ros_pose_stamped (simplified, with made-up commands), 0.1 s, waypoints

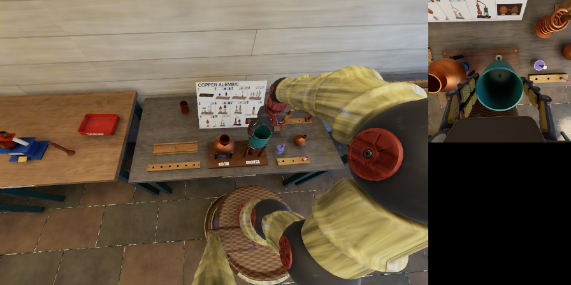R 411 -67 236, 1 0 -100, 0 -100 0, 90. Base. Camera 38 187 872, 47 -3 -88, -6 -100 0
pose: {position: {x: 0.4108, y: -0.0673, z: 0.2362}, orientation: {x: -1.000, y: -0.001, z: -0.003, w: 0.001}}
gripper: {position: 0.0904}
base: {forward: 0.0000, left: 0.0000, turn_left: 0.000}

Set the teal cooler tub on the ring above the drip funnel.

pose: {position: {x: 0.4107, y: -0.0673, z: 0.2368}, orientation: {x: -1.000, y: 0.003, z: -0.003, w: 0.001}}
gripper: {position: 0.1045}
base: {forward: 0.0004, left: -0.0009, turn_left: 0.000}
